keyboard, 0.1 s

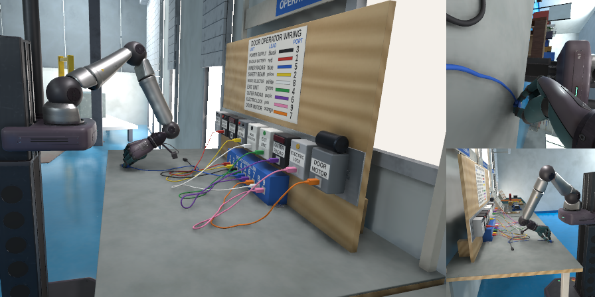R -387 376 1323, -66 68 31, -43 0 -90, 3, tips 15 35 124, 16 60 125, 6 44 65, -9 41 57, -21 41 52. Base. Camera 392, 1 21 98, 100 -6 0

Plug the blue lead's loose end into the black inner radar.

> d4 r14 e4 x3 middle 0 1 -1 ring -1 1 -1
